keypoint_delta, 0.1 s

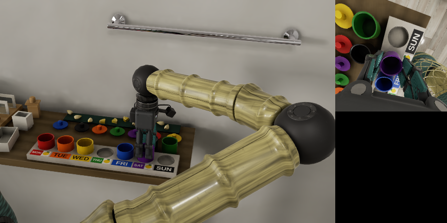R -36 654 931, 0 100 0, -14 0 -99, 51. Camera 714, 2 49 87, 100 -5 0

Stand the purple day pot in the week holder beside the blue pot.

R500507500500501496501501505
